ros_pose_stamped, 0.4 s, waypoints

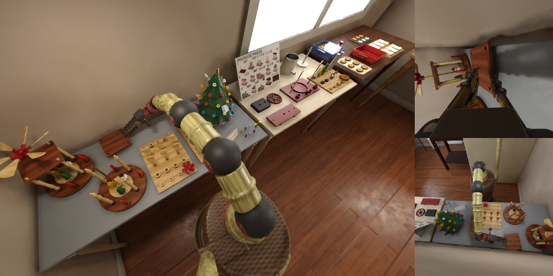R 746 422 800, -12 86 -50, 8 -50 -86, 27. Base. Camera 45 168 1590, 50 -21 -84, -38 -92 1
pose: {position: {x: 0.7463, y: 0.4217, z: 0.7996}, orientation: {x: -0.864, y: -0.065, z: 0.033, w: 0.498}}
gripper: {position: 0.0271}
base: {forward: 0.0000, left: 0.0000, turn_left: 0.000}

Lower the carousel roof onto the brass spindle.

pose: {position: {x: 0.7477, y: 0.4270, z: 0.7724}, orientation: {x: -0.862, y: -0.073, z: 0.038, w: 0.500}}
base: {forward: -0.0001, left: -0.0001, turn_left: 0.000}
